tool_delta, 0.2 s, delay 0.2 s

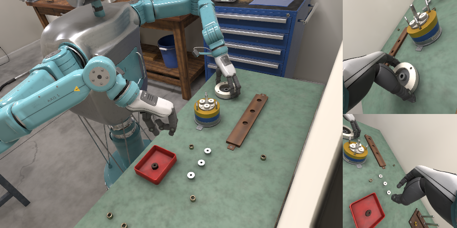R -83 437 437, 0 100 0, 99 0 -13, 13, tips 15 27 124, 16 67 126, 7 43 74. L 144 584 796, 0 100 0, -46 0 89, 94, tips 16 9 124, 24 -98 125, 6 -102 125. Base. Camera 606, -9 65 75, 99 14 0

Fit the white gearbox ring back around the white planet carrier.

R500500500500500500499t500500500i500499500m500500500 L500500500500500500494t500498500i500501500m500508500 B500500500
